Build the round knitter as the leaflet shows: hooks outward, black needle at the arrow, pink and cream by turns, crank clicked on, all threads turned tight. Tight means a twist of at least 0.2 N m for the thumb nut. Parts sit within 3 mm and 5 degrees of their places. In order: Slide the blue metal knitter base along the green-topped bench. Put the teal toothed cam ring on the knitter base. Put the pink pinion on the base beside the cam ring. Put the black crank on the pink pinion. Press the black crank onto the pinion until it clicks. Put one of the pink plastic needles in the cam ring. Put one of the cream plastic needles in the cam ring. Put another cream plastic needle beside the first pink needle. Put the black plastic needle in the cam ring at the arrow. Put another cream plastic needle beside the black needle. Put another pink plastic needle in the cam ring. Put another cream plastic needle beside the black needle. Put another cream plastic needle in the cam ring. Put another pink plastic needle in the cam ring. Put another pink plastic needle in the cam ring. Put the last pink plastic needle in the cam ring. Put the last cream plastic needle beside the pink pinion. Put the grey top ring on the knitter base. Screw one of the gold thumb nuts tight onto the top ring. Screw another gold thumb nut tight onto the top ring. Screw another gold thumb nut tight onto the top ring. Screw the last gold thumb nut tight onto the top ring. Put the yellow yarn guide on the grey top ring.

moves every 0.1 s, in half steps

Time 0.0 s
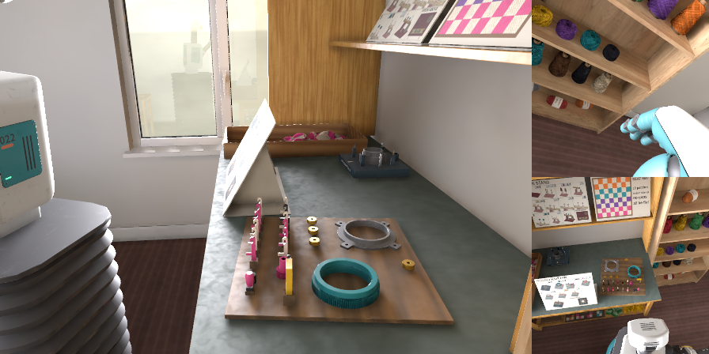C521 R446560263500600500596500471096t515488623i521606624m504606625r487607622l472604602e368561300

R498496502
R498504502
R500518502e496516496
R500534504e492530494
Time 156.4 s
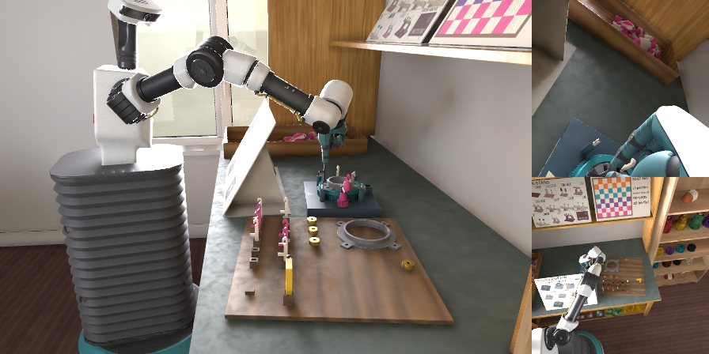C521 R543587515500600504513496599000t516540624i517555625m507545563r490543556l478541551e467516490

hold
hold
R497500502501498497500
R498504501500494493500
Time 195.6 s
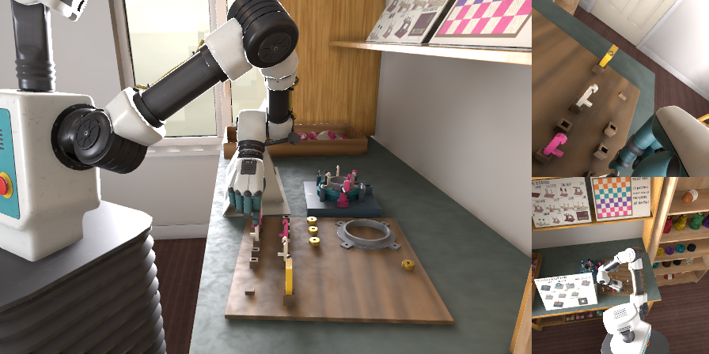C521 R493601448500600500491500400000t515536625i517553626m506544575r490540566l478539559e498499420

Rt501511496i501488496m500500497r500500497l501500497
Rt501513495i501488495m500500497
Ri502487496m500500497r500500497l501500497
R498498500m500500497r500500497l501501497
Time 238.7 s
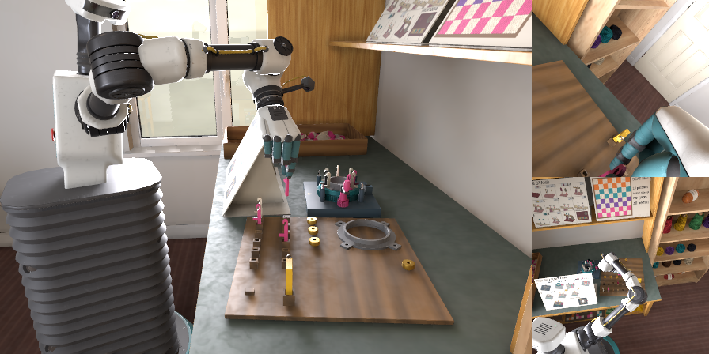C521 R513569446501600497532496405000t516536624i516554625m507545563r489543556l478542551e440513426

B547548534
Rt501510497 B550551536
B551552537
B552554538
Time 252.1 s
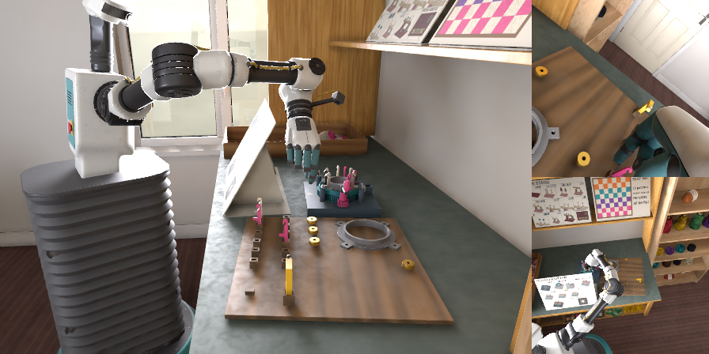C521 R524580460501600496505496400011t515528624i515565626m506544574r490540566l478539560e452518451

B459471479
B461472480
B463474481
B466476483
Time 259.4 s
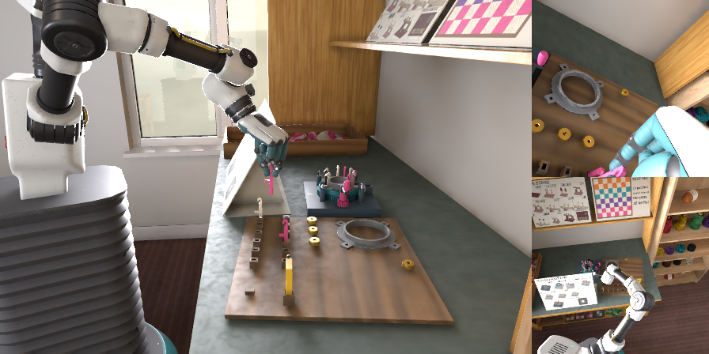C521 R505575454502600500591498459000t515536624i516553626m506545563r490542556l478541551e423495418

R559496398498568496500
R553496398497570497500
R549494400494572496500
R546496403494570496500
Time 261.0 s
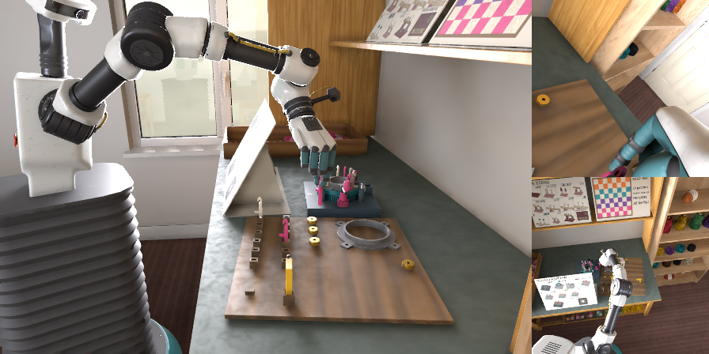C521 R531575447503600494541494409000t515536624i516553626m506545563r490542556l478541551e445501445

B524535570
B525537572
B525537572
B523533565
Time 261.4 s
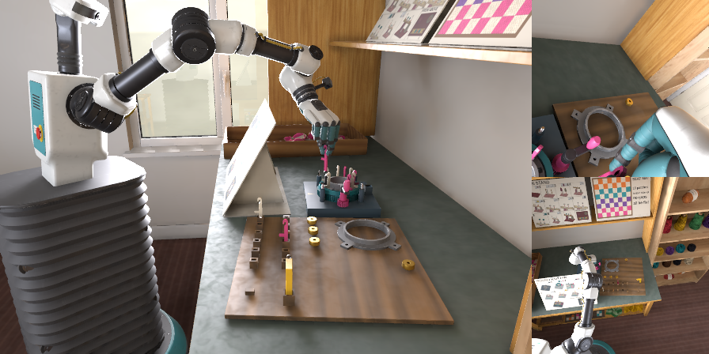C521 R541575504504600494559493419000t515536624i516553626m506545563r490542556l478541551e457501483

B519527555
B514520542
B508511523
hold
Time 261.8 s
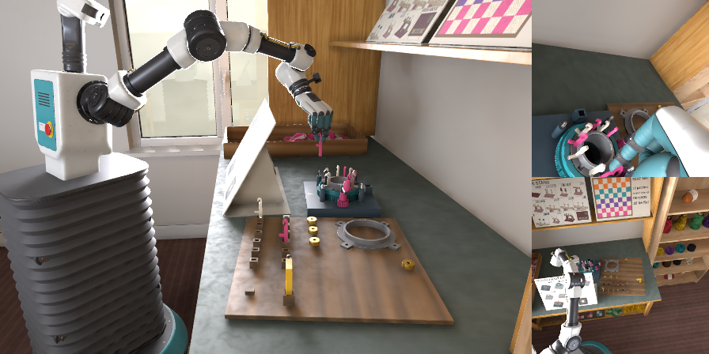C521 R541575532504600495567493426000t515536624i516553626m506545563r490542556l478541551e461501506

hold
hold
hold
hold
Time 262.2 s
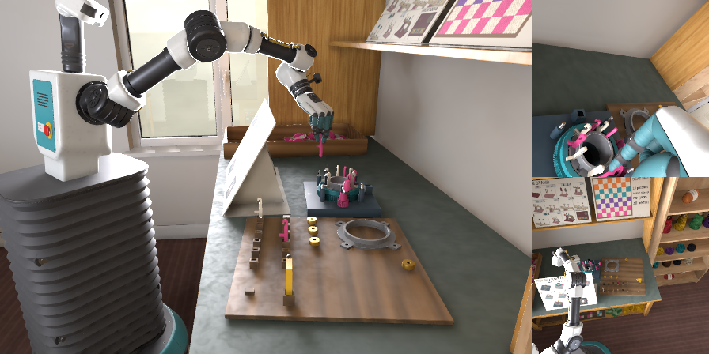C521 R541575531504600495567493426000t515536624i516553626m506545563r490542556l478541551e461501507

hold
hold
hold
R516500480500522500500
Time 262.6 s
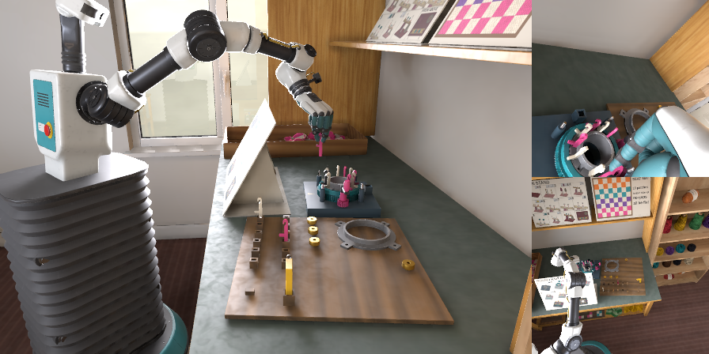C521 R541575531504600495566493425000t515536624i516553626m506545563r490542556l478541551e461501507

R534508467498542498500
R539536465498546498500
R526564474498534498500
R510570486500518498500
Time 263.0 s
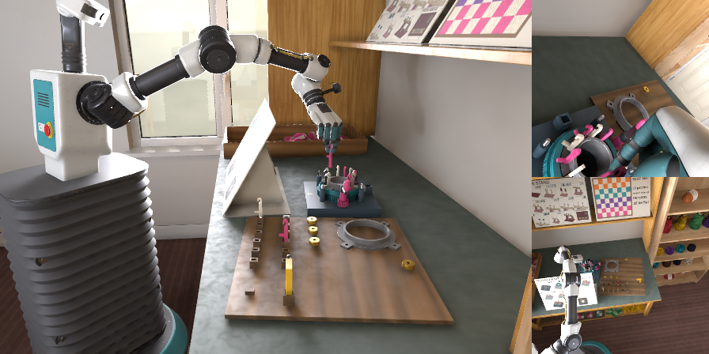C521 R548582525503600493546492411000t515536624i516553626m506545563r490542556l478541551e467510515

R500558494
R494532498i502489496r500501500
R494512500500500500500
hold
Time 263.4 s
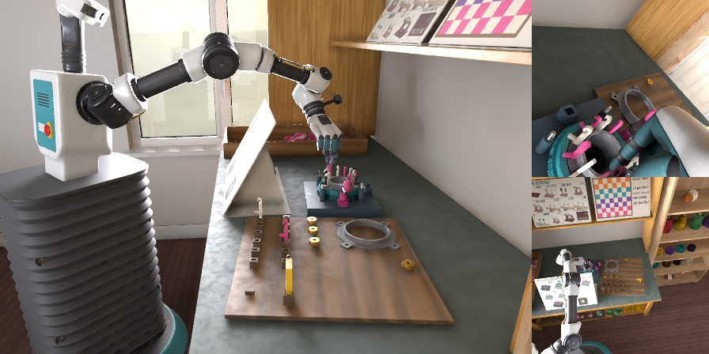C521 R548590524504600493543492410000t515536624i516554626m506545563r490543556l478541551e468514517

hold
hold
R498496498502500500500
R498500494506502500500
R498504492508502500500
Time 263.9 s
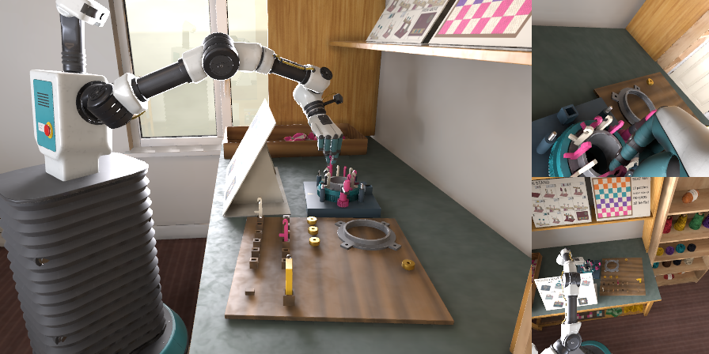C521 R549590524503600494542493410000t515536624i516554626m506545563r490543556l478541551e469514516

R498506492
R498508494
R498508498
R496508500
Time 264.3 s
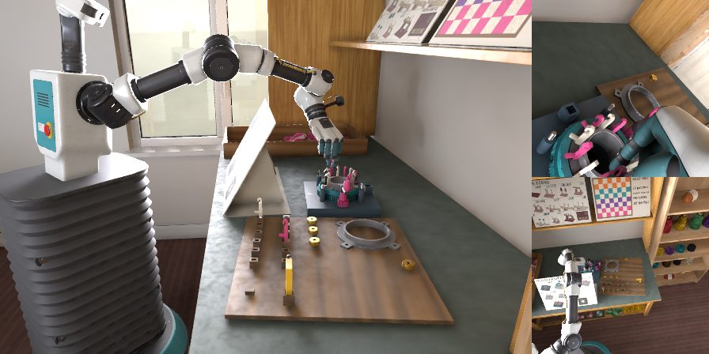C521 R549592523503600497542496409000t515536624i516554626m506545563r490543556l478541551e469515515

R496508500
R496508500
R496510500
R496508500
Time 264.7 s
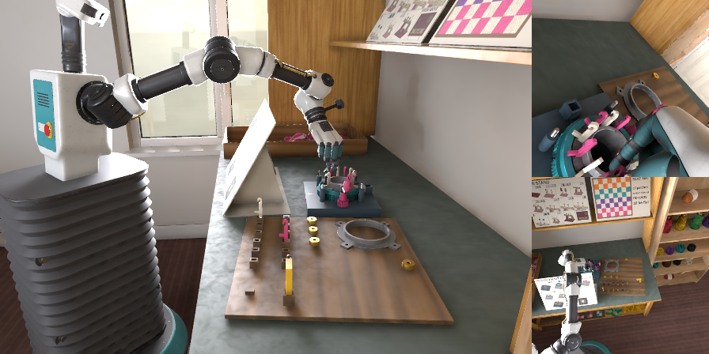C521 R549595523503600497542496409000t515536624i516554626m506545563r490543556l478541551e469516516

R496508500
R496508500
R496510498
R496508500
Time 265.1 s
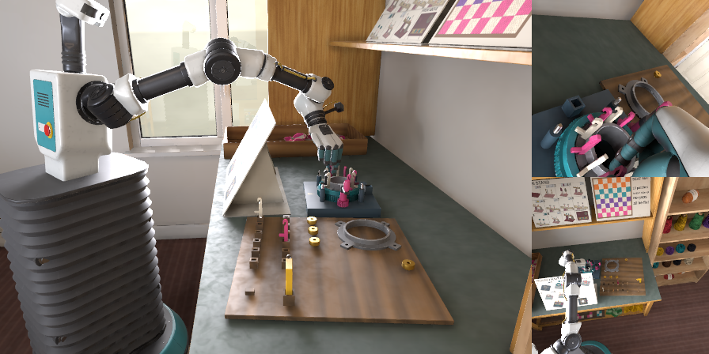C521 R549598523503600497542495409000t515536624i516554626m506545563r490543556l478541551e470517516

R496508500
R496506500
hold
R496496500
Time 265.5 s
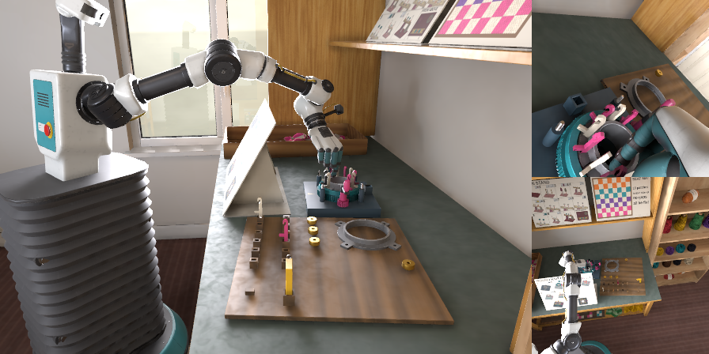C521 R549599523504600497542495409000t515536624i516554626m506545563r490543556l478541551e470518516

hold
Rt503511497
hold
hold
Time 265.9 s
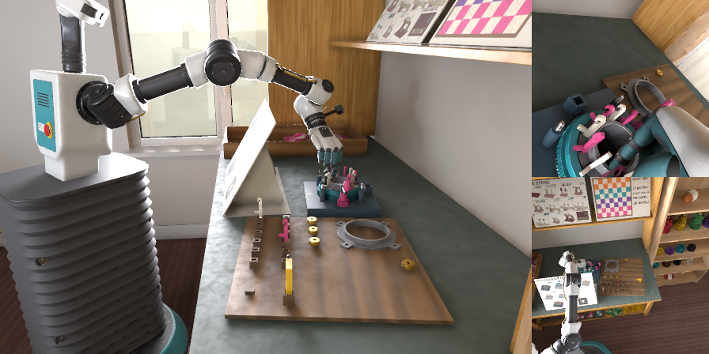C521 R549599523503600497542496409000t516536624i516554626m506545563r490543556l478541551e470518516

hold
Rt501509497i501491497
Rt500503499i500497499
Rt500499500i500501500
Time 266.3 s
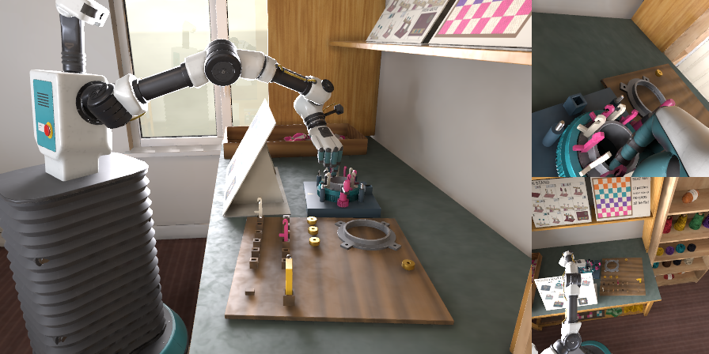C521 R549599523503600497542496409000t516536624i516554626m506545563r490543556l478541551e470518516

Rt500497500i500503500
Rt501495500i500504500
Rt500493500i499509499m500500502r500500503l500499501
Rt499496500m500499507r500497506l501498505
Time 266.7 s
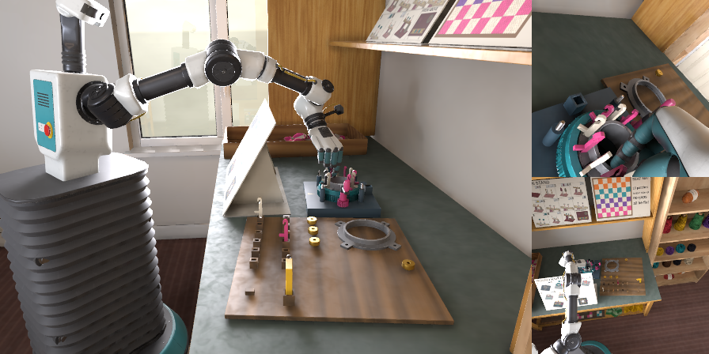C521 R549599523503600497542496409006t516531624i516559626m506545563r490543557l478541551e470518516

Rt499499500i499505500m500499505r500499504l501499504
Rm500497505r500498506l501499503
Rt500501500m500498504r500499505l501498503
Ri500499500r500498503
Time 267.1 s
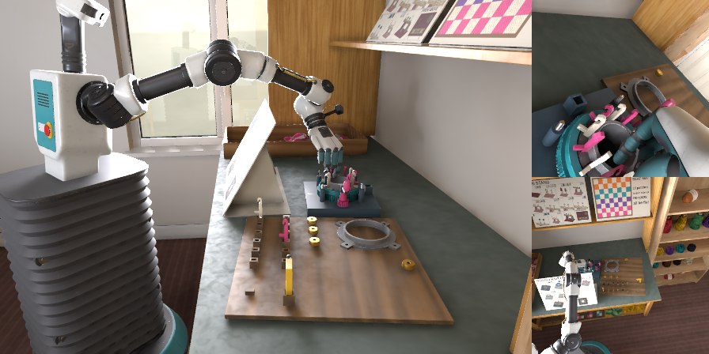C521 R549599523503600497542496409008t515530624i515564626m507542570r490540564l479539556e470518516

Rr500500502l500500502
Rm500501502l500500501
hold
R496482500l500500501
R496458500m500501501
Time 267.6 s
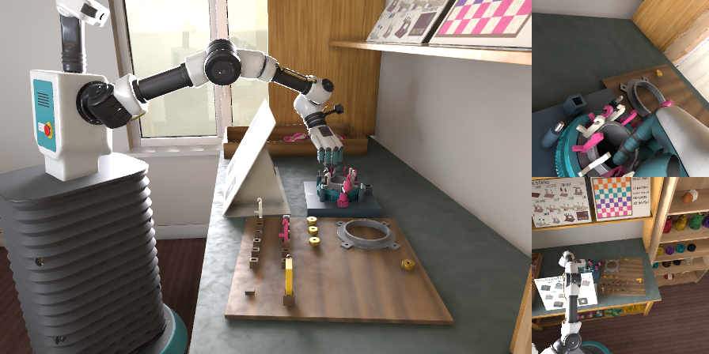C521 R549599523503600497542496409008t515530624i515564626m507542573r490540566l479538558e470518516

R496434492502502500500l500501501
R492426478502506500500m500501501
R487434456500510502500
R483454430500516502500
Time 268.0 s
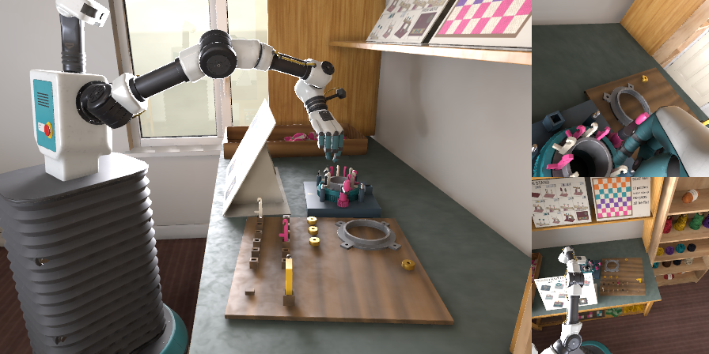C521 R548585518503600497538496408008t515530624i515564626m507543574r490540566l479539559e468512511

R483470410502520502500
R485480400502522500500
R489482402500522500500
R491484412500520500500
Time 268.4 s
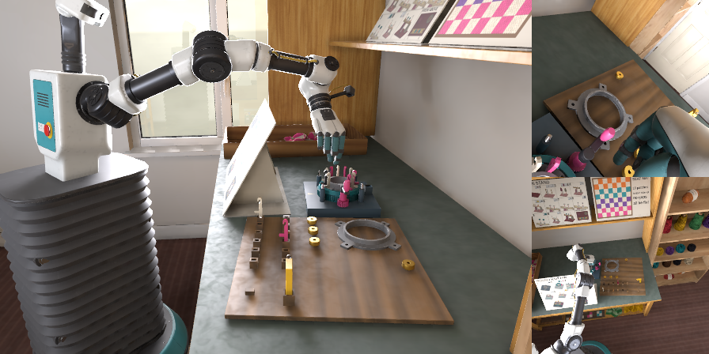C521 R546582499502600498524498403008t515530624i515564626m507543574r490540566l479539559e466513498

R493486434500514502500
R495492464
R496494490498502500500
R496496500
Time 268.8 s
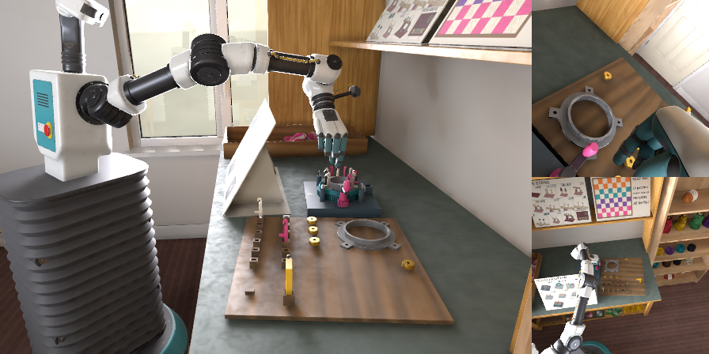C521 R546581493501600498520498402008t515530624i515564626m507543574r490540566l479539559e465515493

hold
hold
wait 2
R494496500
hold
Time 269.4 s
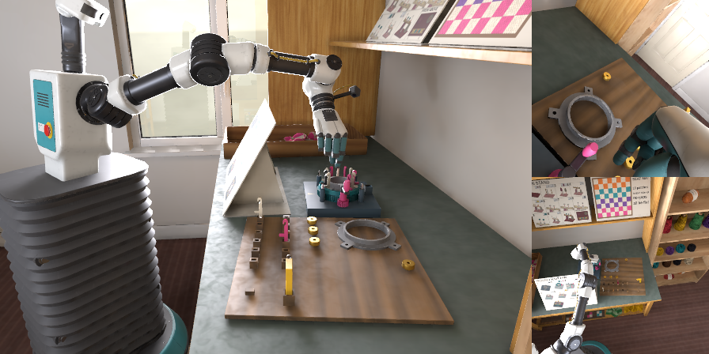C521 R545581493501600498520498402008t515530624i515564626m507543574r490540566l479539559e465515493

hold
hold
B498502496
B494508483
B487517464
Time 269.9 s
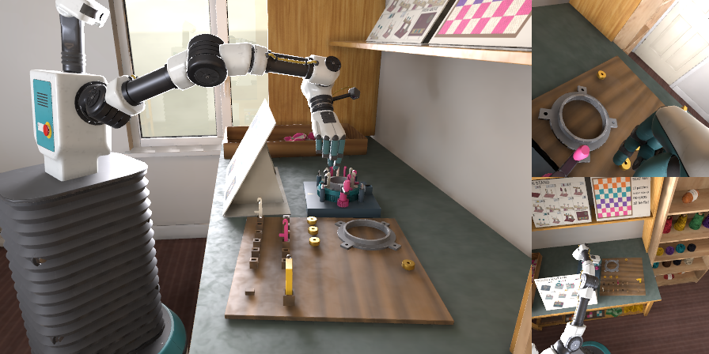C521 R542582487501600498517498401008t515530624i515564626m507543574r490540566l479539559e463515491

B482524450
B480526445
B482524450
B487517465
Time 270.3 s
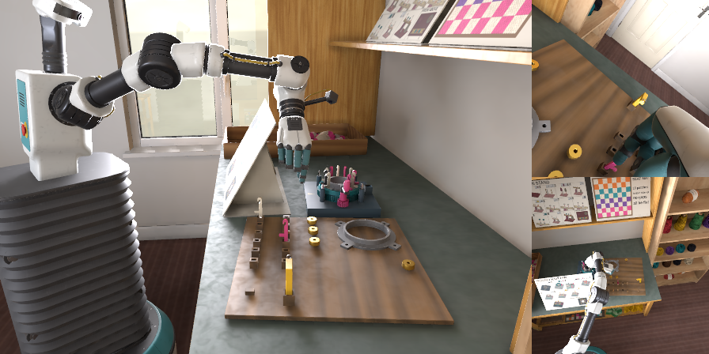C521 R518580461501600498502498400008t515530624i515564626m507543574r490540566l479539559e442515476

hold
hold
hold
hold
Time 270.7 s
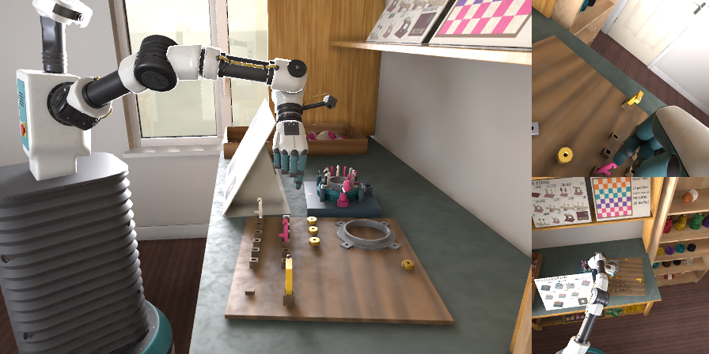C521 R518582459500600498501498400008t515530624i515564626m507543574r490540566l479539559e439515475

hold
hold
hold
hold
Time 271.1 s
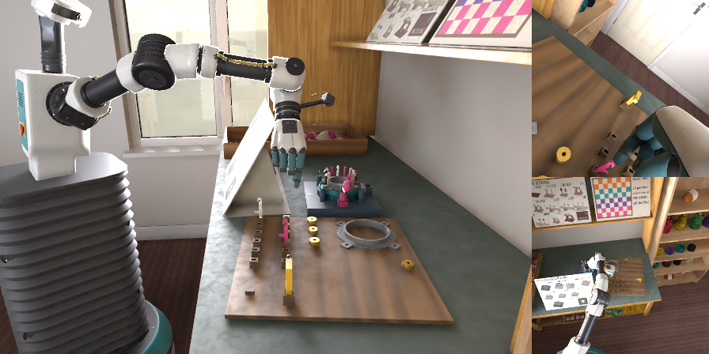C521 R517581460501600498501498400008t515530624i515564626m507543574r490540566l479539559e438515475

hold
hold
hold
R482502481500506500500
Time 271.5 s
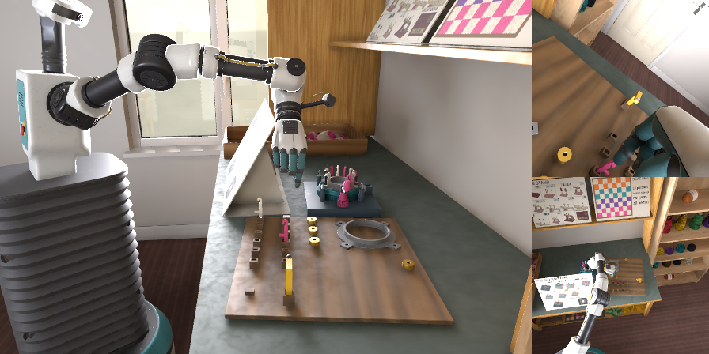C521 R517581460501600498501498400008t515530624i515564626m507543574r490540566l479539559e439515475

R471512460502510500500
R461530440504514501500
R460546436504514501500
R470564455502512502500
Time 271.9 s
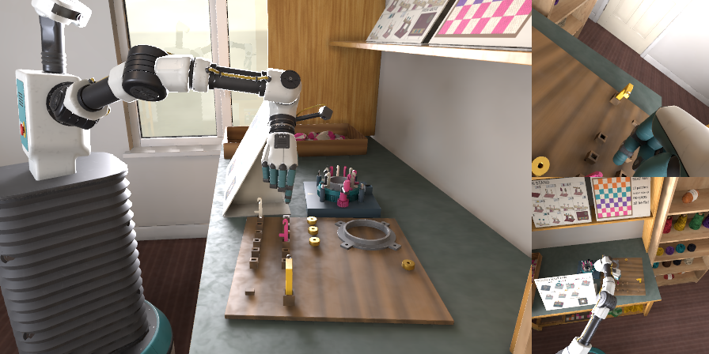C521 R511588448500600500492500400008t515530624i515564626m507543574r490540566l479539559e435520466

R482570479
R491562495
R494546501
R496524501
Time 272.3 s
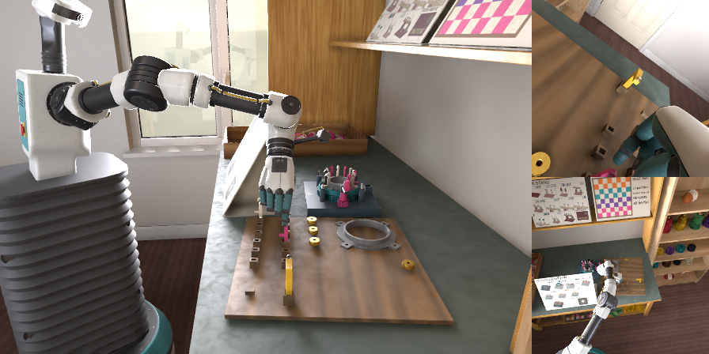C521 R510600447500600500491500400008t515530624i515564626m507543574r490540566l479539559e436525465

hold
hold
hold
hold
Rt500504500i501494500
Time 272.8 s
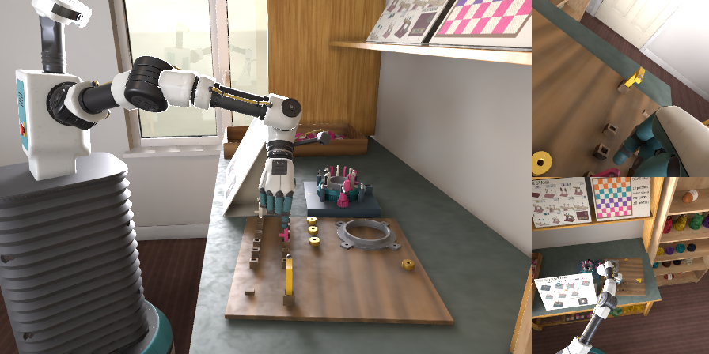C521 R510601447500600500491500400008t515530624i515563626m507543574r490540566l479539559e437526465

hold
R494496501t500504500i501494500
Rt499504500i500494500
Rt499504500i500494500
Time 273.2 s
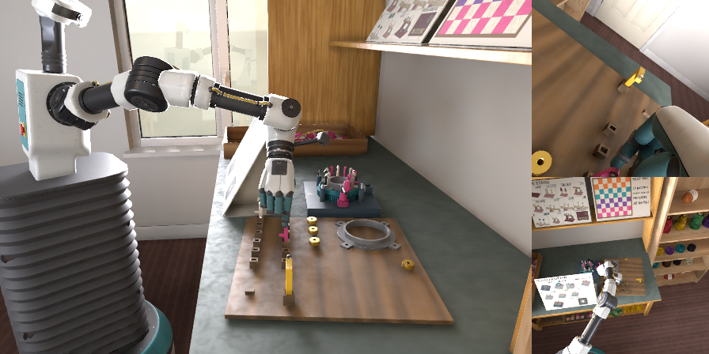C521 R510601447500600500491500400000t515535624i516556626m507543574r490540566l479539559e436526465

Rt500504500i501494499
Rt500504500
Rt501503499i501495498
Rt501507497i501492497m500500498r500500498l500500499
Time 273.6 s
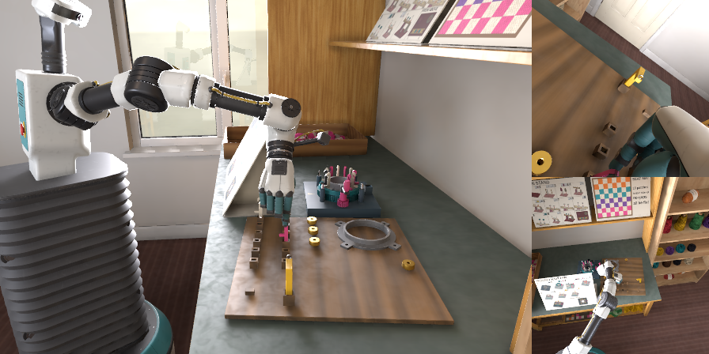C521 R510601447500600500491500400000t515536625i517553626m507543574r490540566l479539559e436526465

Rt502511496i502487496m500500497r500500497l501500497
Rt501512496m500500497
Rm500500497r500500497l501501497
Rm500500497r500500497l501501498
